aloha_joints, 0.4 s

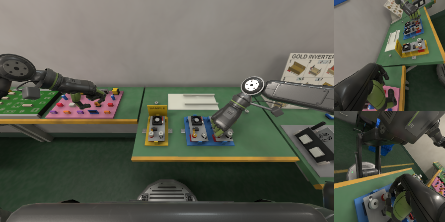R joints 107 62 -119 109 131 -73 -94, 340 -233 51, 0 -1 -100, -61 79 0, 7, tips 17 31 107, 18 61 108, 7 45 62, -10 43 56, -22 42 51. L joints 80 79 -68 110 108 -68 -25, 421 303 148, 0 0 -100, -57 82 0, 15, tips 17 -26 106, 17 -68 108, 6 -44 74, -10 -40 66, -21 -39 60. Torso joints 334. Base. Head 0 50. Camera 98 1 495, 64 0 -77, 0 -100 0
[1.390, 1.384, -1.180, 1.927, 1.884, -1.194, -0.445, 0.15, 0.017, -0.026, 0.106, 0.017, -0.068, 0.108, 0.006, -0.044, 0.074, -0.010, -0.040, 0.066, -0.021, -0.039, 0.060, 1.865, 1.076, -2.083, 1.901, 2.293, -1.277, -1.641, 0.07, 0.017, 0.031, 0.107, 0.018, 0.061, 0.108, 0.007, 0.045, 0.062, -0.010, 0.043, 0.056, -0.022, 0.042, 0.051, 0.334, 0.000, 0.000, 0.000, -0.002, 0.872]

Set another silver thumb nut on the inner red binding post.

[1.389, 1.383, -1.182, 1.927, 1.883, -1.191, -0.445, 0.16, 0.017, -0.026, 0.106, 0.017, -0.068, 0.108, 0.006, -0.044, 0.074, -0.010, -0.040, 0.066, -0.021, -0.039, 0.059, 1.972, 1.380, -2.173, 2.176, 1.959, -0.847, -0.788, 0.00, 0.017, 0.036, 0.104, 0.019, 0.054, 0.105, 0.007, 0.044, 0.063, -0.011, 0.042, 0.056, -0.022, 0.042, 0.051, 0.336, 0.000, 0.000, 0.000, -0.002, 0.872]
